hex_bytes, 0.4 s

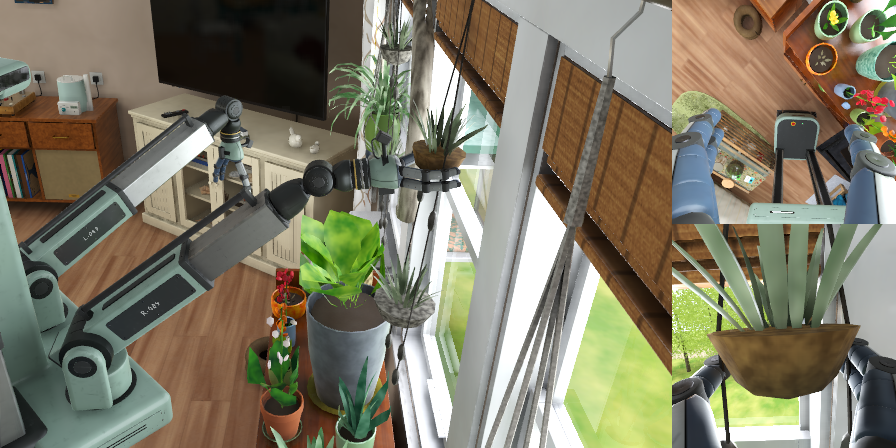R 226 453 1069, 99 -13 1, 1 0 -100, 96, tips 0 -57 146, 12 54 146, -12 58 147. L -291 804 1697, 0 100 0, 72 0 -70, 126, tips 0 75 145, 12 -74 147, -12 -74 147. Camera 1258, 2 48 88, 100 -3 0

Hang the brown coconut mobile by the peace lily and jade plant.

8137FB8038008008005BF800800800800800800800800800800800800800800800000800800800800800800800800800
